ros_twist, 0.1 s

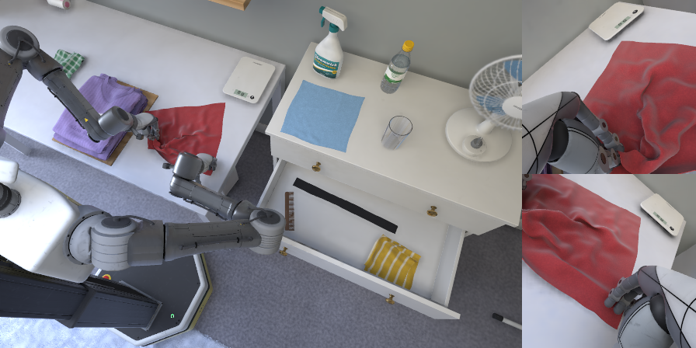R 476 -172 220, -24 -3 -97, 96 16 -24, 72, tips 11 7 134, 25 95 135, 6 95 135, -11 96 131. L 530 81 252, -17 1 -99, -98 3 17, 0, tips 18 -48 134, 28 -58 137, 6 -43 131, -11 -51 132. Base. Camera 145 -650 1413, 33 21 -92, 43 -90 -5

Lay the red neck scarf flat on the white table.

right_twist: {linear: {x: 0.000, y: 0.000, z: 0.000}, angular: {x: 0.00, y: 0.00, z: 0.00}}
right_gripper: {position: 0.073}
right_thumb: {thumb_x: 0.000, thumb_y: 0.000, thumb_z: 0.000}
right_index: {index_x: 0.000, index_y: 0.000, index_z: 0.000}
right_middle: {middle_x: 0.000, middle_y: 0.000, middle_z: 0.000}
right_ring: {ring_x: 0.000, ring_y: 0.000, ring_z: 0.000}
left_twist: {linear: {x: 0.049, y: -0.006, z: -0.042}, angular: {x: -0.03, y: -0.03, z: 0.00}}
left_gripper: {position: 0.000}
left_thumb: {thumb_x: 0.000, thumb_y: 0.000, thumb_z: 0.000}
left_index: {index_x: 0.000, index_y: 0.000, index_z: 0.000}
left_middle: {middle_x: 0.000, middle_y: 0.000, middle_z: 0.000}
left_ring: {ring_x: 0.000, ring_y: 0.000, ring_z: 0.000}
cmd_vel: {linear: {x: 0.000, y: 0.000}, angular: {z: 0.00}}
